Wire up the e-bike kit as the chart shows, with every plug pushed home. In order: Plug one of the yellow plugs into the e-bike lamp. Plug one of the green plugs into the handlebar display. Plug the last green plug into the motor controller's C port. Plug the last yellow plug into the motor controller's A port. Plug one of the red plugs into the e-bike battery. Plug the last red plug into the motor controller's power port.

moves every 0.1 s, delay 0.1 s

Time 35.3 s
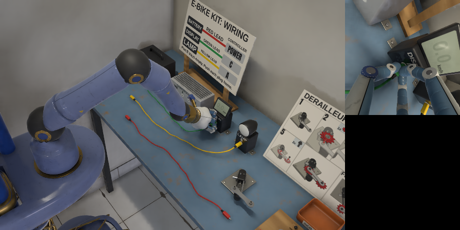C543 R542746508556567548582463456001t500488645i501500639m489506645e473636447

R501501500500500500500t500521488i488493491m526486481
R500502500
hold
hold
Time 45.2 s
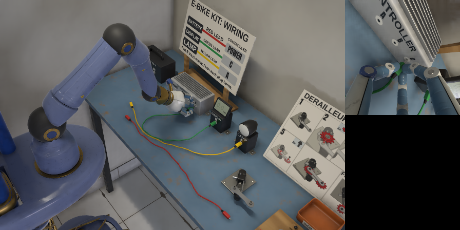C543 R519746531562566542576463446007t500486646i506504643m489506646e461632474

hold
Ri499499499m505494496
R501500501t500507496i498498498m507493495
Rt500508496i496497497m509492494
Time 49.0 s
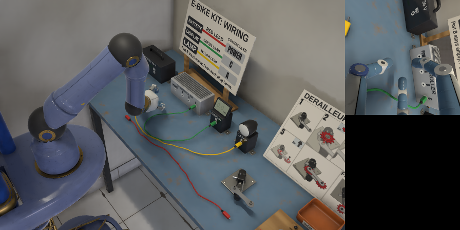C543 R478742539520554582590457507043t500470647i525515647m475515647e467631459

R450508513486469502500
R454508512485471503500e503502498
R463507510487477502500e510510493
R474505507490484501500e518517486
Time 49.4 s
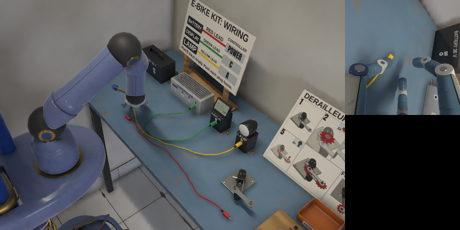C543 R458745544488567573581463546044t500470647i526515647m474515647e466631459

R488502504495492500500e515515487
R497500501498497500500e508508493
Re503503497
R499500500
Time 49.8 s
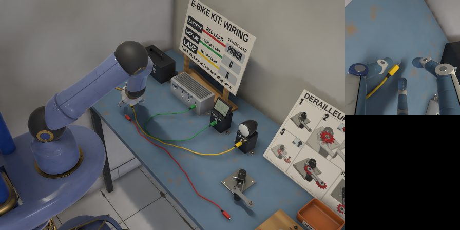C543 R451747545478573564573469561044t500470647i526515647m474515647e471635456

hold
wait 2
R499500500
hold
hold
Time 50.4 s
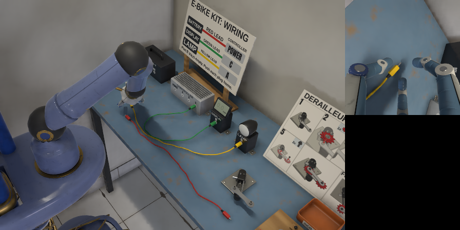C543 R451747545478573564573469561044t500470647i526515647m474515647e471635456

R500500500
hold
Rt500501500i499499500
R503505500501499500500t500507500i495497500m505497500
R508513500501497500500t500511500i490494500m510494500e509513502
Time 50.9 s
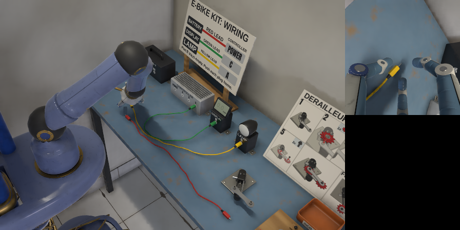C543 R451747545477573564573469561043t500471647i525515647m474515647e471635456

R509517500t500504498i495497498m506497498e508513506
R504515499t500512495i484491493m516491493e504510507
R500511499t500503500i497498500m502498500e502506507
R500508500t500503500i496498499m503498499e500503508
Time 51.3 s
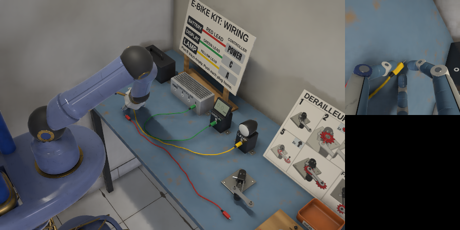C543 R453753545476573564571469563018t500482644i514508644m486508643e474640458

R501506500t500508497i490494495m510494495e499501507
Rt500499501i501501501m499501501e499500503
Rt500504499i494496498m506496498
Rt500509496i490494494m512491493
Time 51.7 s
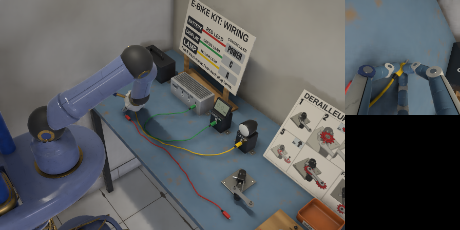C543 R453755545476573564571469563010t500486644i509505643m488508644e474641460

hold
R501500501t500507497i494497497m509492495
R501499500t500504499i500500501m505494497
Rt500507497i497499499m509492494
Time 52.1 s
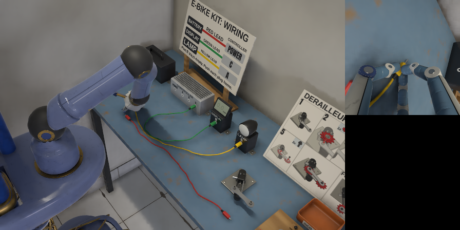C543 R453755545476573564571468563005t500487644i505503641m490507644e474641460

Rt500508496i496498498m510491493
R500496501t500505498i500501501m505493496
R500491501
R500484500i501501501
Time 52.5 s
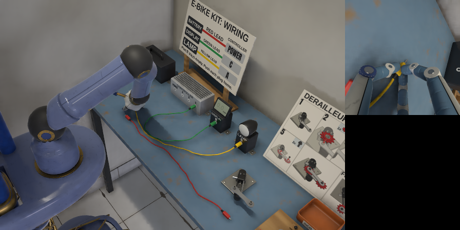C543 R454754545476573564571469563005t500486645i505503641m490507644e474641460

R500477500m505492496
R500480500t500507497i500499500m506492496
R499490500t500504499i503501503m502494499
Ri503501502
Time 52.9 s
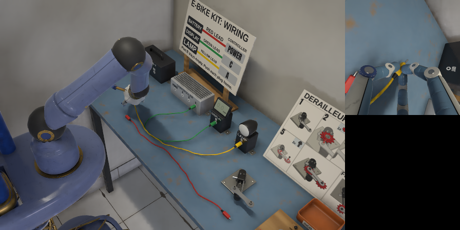C543 R454746545476573564571468563006t500486645i506503642m489507644e469634458

Ri500501500m503494498
Ri499500499
R500499500m503495497
R501488500
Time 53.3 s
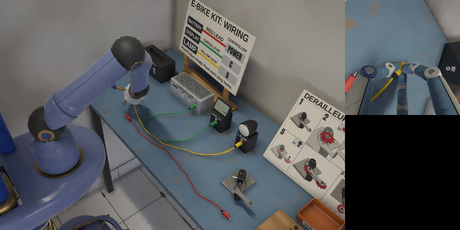C543 R454746545476573564571469563008t500486646i507504643m488507645e468633458

R503477500500503500500
R510478499501510499500
R519488498502517500500e496492486
R524497496502522500500
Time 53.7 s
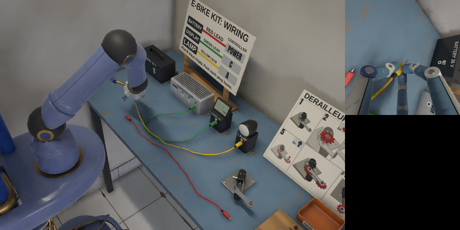C543 R457739545483572567577468555008t500486646i506504643m488507645e464627456

R526501498502524499500
R528502499502525498500t500506497i499499499m505494497
R530502498502526498500t500507496i497498498m506493496
R529502498502526498500t500508496i496497497m508492495
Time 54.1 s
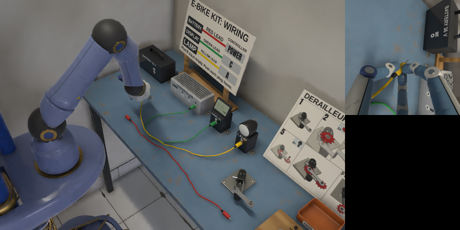C543 R469739544507570571591466525007t500486645i506504643m488507645e456622463

R528502498501526498500t500509496i495497497m509491494
R529502498501526498500t500509495i495497497m511489492
R529502498502526498500t500510495m512489492
R528503499502526498500
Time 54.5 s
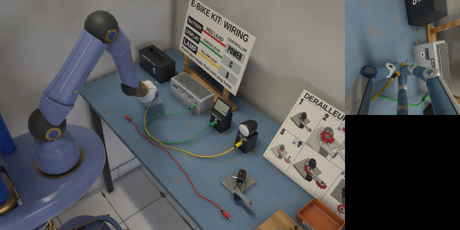C543 R482740543534569564593464489004t500487645i503501640m489507645e449621473

R527503500502526498500i498499499
R527505502501524498500
R527507504501520498500
R524510508501513498500
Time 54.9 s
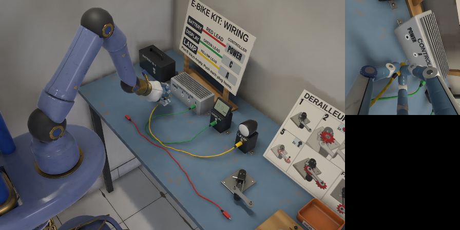C543 R495742543556566550583463457003t500487645i503501640m489507645e444624483

R519513511
R511509508m511488492
R504504503500501500500
Rt500509495i501501501m508489493
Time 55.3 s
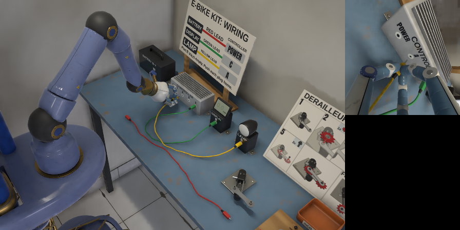C543 R502746546560565546578462451003t500487645i503501640m489507645e446630490

Rt500507496i504503503m506490495
hold
R502499502
R505498504t500504498m503495498
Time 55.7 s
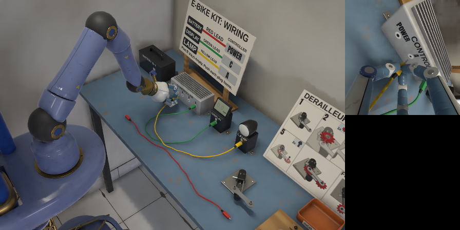C543 R502746546560565545578462450006t500486645i506504643m489507645e445631490

R506498504
R505499503
R504500502
R503500502
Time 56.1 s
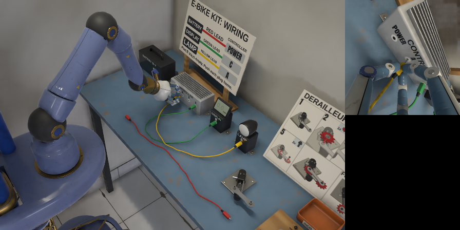C543 R504746548560565545578462450007t500486645i506504643m488507645e446631490

R503500502
R503499503t500505498i499499499m504494497
Rt500506497i498498498m506493496
Rt500505498i500499499m505494497
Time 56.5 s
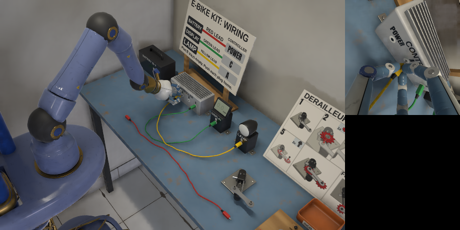C543 R505746549560565545578462450007t500486645i506504643m488507645e446631491

R500500500t500504498i501501500m504495497
hold
Ri501501501
hold
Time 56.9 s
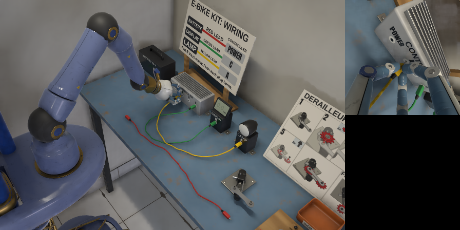C543 R505746549560565545578462450008t500486645i507504643m488507645e446632491

Rt500507497i498498499m507493495
R501500501t500509496i494497497m510491494
R503500501i494497497
R504500502t500509496m510491494
R504500503t500511495i496497497m513489492
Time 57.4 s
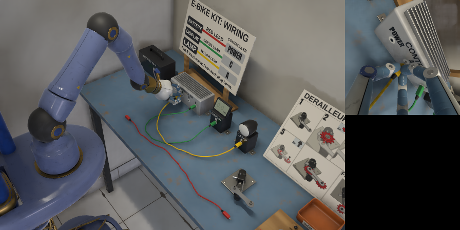C543 R506746549560565545578462450004t500487645i503502641m489507645e446632491

R505500504t500513493i494496495m515487489
R505501504t500515492i491495494m518485487
R505501504t500517490i489494492m520484484
R506501504t500519489i488493491m523483482
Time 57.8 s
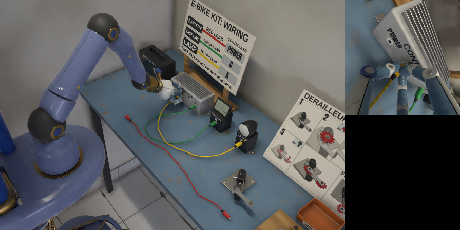C543 R507746550560566545578462450002t500487645i501501640m489506645e447633491

R507501505t500520488i487493490m524483480
R508501505
R508502506
R507502505
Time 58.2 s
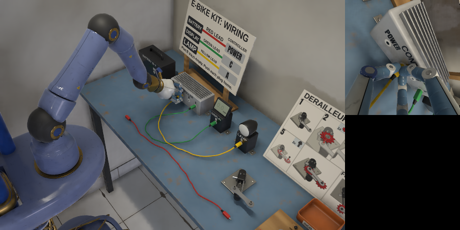C543 R508746551560566545578462450001t500488645i501500639m489506644e447633492

R501501501500500500500i489494492
Rt500519489i488493490m525487483
hold
hold
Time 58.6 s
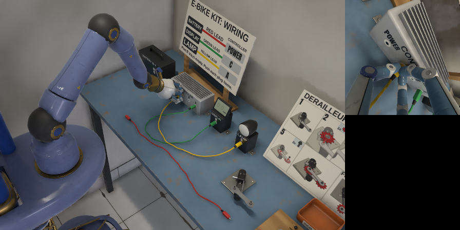C543 R508746551560566545578462450001t500488645i500500639m489506644e447633491

hold
Rt500519489i487493490m520483483
Rm520484483
R501502500t500516492i491495494m517486487
R499502499t500506497i502501502m506493496
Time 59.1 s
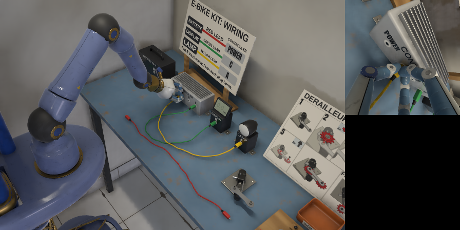C543 R508746551560566545578462450000t500488644i500500638m494510643e447633492

R497498497t500493501i516509507m492501502
R496492495t500495502i514508508m493501503
R493483493t500489502i517510507m488503503
R489475492500499500500t500495502i507504503m493499502
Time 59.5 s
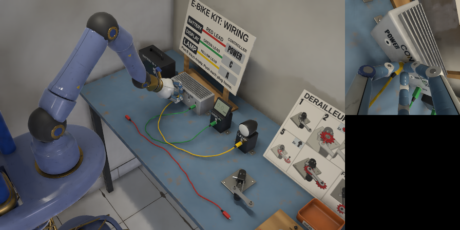C543 R507744550560566545578462450014t500484646i512506645m489510645e446631491

R483479489502492498500t500493501i508505501m491501501
R475490485505482496500t500499500i502501500m497499500
R470500482507475495500t500495500i506504500m494503500
R467505483508471495500t500501500i501500500m499500500
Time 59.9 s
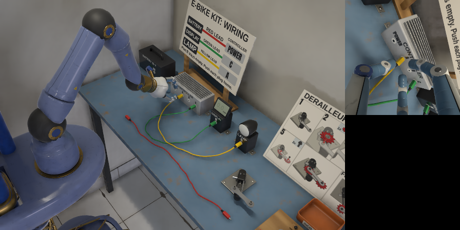C543 R500737545556562554583461459028t500477647i519511647m481511647e446624481

R466508484508469496500t500495500i505503500m495503500
R466509484507469497500t500500499i501500500m499500500
R465509483504468498500t500494500i505503500m495503500e525512477
R465508483501468498500t500499500i500501500m499500500
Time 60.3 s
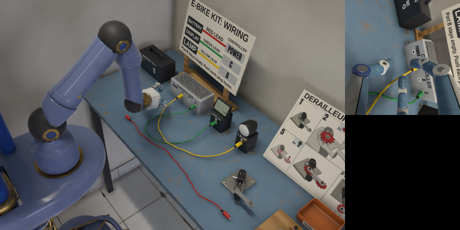C543 R485739539532553579590458492035t500474647i522513647m478513647e458627469

R466508484498468498500t500496500i503502500m496502500
R467508484495469498500
R468508485491470499500
R469507486488470499500m499501500
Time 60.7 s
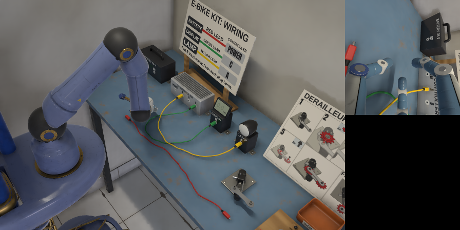C543 R467742532492555583581456537043t500470647i525514647m474514647e463629463

R470507486487471499500
R471507487487472498500
R475506489489476498500
R481504492491481499500
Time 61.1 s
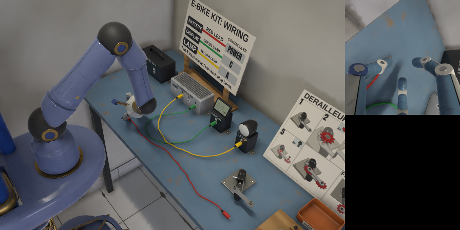C543 R454745526464569563557463573044t500470647i525515647m474515647e459626465

R489503495494489500500
R495501498497495500500
hold
hold
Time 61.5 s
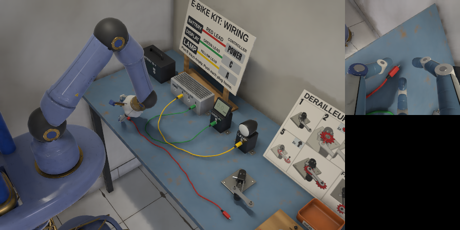C543 R449746523456573553546468583044t500470647i525515647m474515647e456625469

hold
hold
R506506502t500504500i496498500m504498500
R510512504499499500500t500509500i493496500m507496500
R508515503t500507500i495497500m506497500
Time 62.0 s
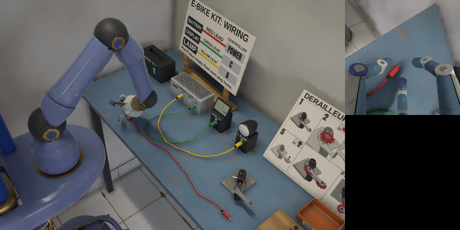C543 R450747524456573552546468583043t500471647i525514647m474515647e457626469

R503514501t500506498i491495497m509495497
R500511500t500502500i498499500m502499500
R500508500t500501500i498499499m502499499
R500506500t500509497i490494495m511494495
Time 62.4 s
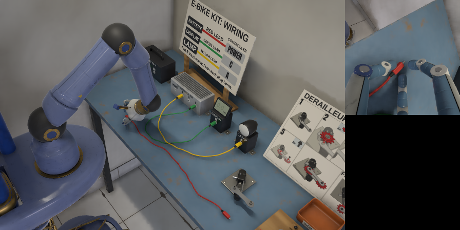C543 R452753524455573551546469584025t500479646i517510645m483510645e461631472

R500505500t500501501i499500501m501499501
R501504500t500502499i497498499m503498499
Rt500506498i491495496m509495496
Rt500512495i483490490m517490490
